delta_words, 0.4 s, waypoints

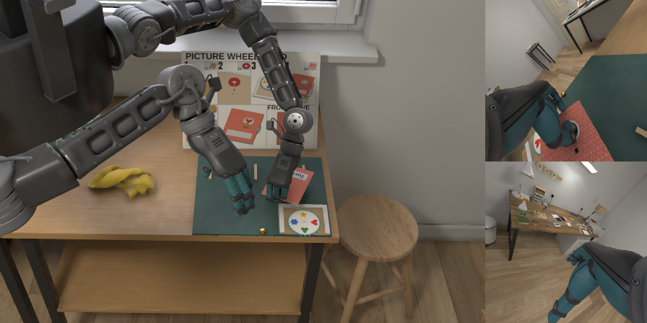R -9 816 765, 0 100 0, 71 0 -71, 96, tips 15 -12 123, 21 106 124, 4 106 125, -13 107 122. L 128 1202 1101, 5 100 -4, 42 2 91, 13, tips 18 -27 106, 18 -66 108, 6 -44 71, -10 -41 63. Base. Camera 1249, 2 70 72, 100 -3 0

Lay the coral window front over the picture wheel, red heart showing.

L right 32 up 1 near 14 ccw 28 close 13t500498499i500504498m500500500r500500500 B500500500
